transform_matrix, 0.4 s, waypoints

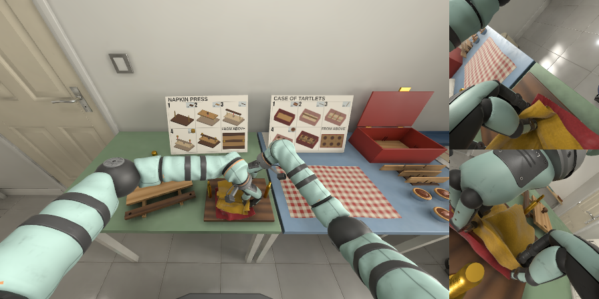R 531 -86 48, 0 9 -100, 0 100 9, 0, tips 13 30 105, 20 42 105, 4 41 106. L 432 -86 47, -1 18 -98, 1 98 18, 0, tips 13 -30 104, 20 -42 105, 5 -41 105. Base. Head 0 34. Camera 152 0 571, 74 0 -67, 0 -100 0
right matrix: -1.000 0.002 -0.002 0.531 0.002 0.996 0.089 -0.086 0.002 0.089 -0.996 0.048; gripper: 0.000; thumb: 0.013 0.030 0.105; index: 0.020 0.042 0.105; middle: 0.004 0.041 0.106
left matrix: -1.000 0.010 -0.007 0.432 0.008 0.984 0.180 -0.086 0.008 0.180 -0.984 0.047; gripper: 0.000; thumb: 0.013 -0.030 0.104; index: 0.020 -0.042 0.105; middle: 0.005 -0.041 0.105
base: 0.000 0.000 0.000
head: 0.001 0.599

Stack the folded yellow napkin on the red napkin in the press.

right matrix: -1.000 0.000 0.003 0.531 0.001 0.970 0.244 -0.102 -0.003 0.244 -0.970 0.044; thumb: 0.013 0.032 0.104; index: 0.020 0.048 0.106; middle: 0.005 0.046 0.105
left matrix: -1.000 -0.001 0.000 0.432 -0.001 0.882 0.472 -0.102 0.000 0.472 -0.882 0.044; thumb: 0.013 -0.030 0.103; index: 0.020 -0.048 0.106; middle: 0.006 -0.047 0.105
base: 0.000 -0.001 0.000
head: 0.001 0.596
